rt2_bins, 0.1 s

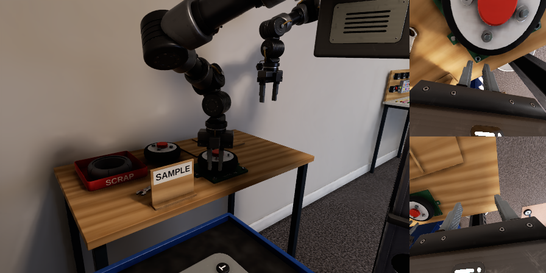R 440 -299 1067, 0 0 -100, -26 -96 0, 70. L 414 124 900, 0 1 -100, -86 -50 0, 23. Base. Camera -46 770 1255, 59 -75 -30, -79 -62 1

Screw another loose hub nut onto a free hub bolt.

0 128 128 128 128 128 128 92 128 128 126 128 128 128 203 128 128 128
